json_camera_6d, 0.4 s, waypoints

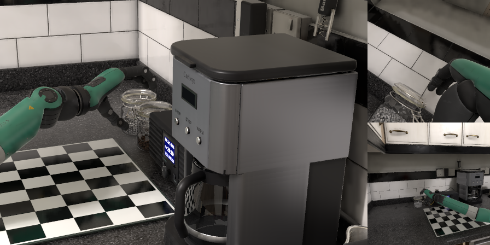R -120 -46 1504, 57 43 70, 48 -87 14, 98, tips 22 -1 154, 30 116 155, 6 118 154. Camera 569, 2 -94 -34
{"arm": {"position": [-0.120, -0.046, 1.504], "rotation": [-0.665, -0.260, 0.700, 0.481, -0.866, 0.135], "gripper": 0.098, "thumb": [0.022, -0.001, 0.154], "index": [0.030, 0.116, 0.155], "middle": [0.006, 0.118, 0.154]}}

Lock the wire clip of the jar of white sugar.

{"arm": {"position": [-0.111, -0.054, 1.515], "rotation": [-0.689, -0.257, 0.678, 0.467, -0.872, 0.144], "gripper": 0.096, "thumb": [0.022, 0.000, 0.154], "index": [0.030, 0.116, 0.155], "middle": [0.006, 0.116, 0.154]}}
